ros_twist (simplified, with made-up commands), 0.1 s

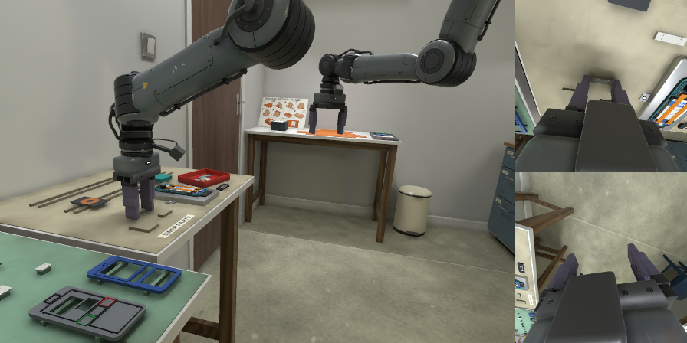R 462 -120 165, 0 0 -100, 0 -100 0, 94. L 191 454 15, 0 0 -100, 86 -51 0, 42. Base. Camera -489 376 268, 94 -26 -24, -25 -97 4

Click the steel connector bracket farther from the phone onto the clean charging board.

right_twist: {linear: {x: 0.000, y: 0.000, z: 0.000}, angular: {x: 0.00, y: 0.00, z: 0.00}}
right_gripper: {position: 0.094}
left_twist: {linear: {x: 0.019, y: -0.024, z: 0.096}, angular: {x: 0.00, y: 0.00, z: 0.00}}
left_gripper: {position: 0.032}
cmd_vel: {linear: {x: 0.000, y: 0.000}, angular: {z: 0.00}}
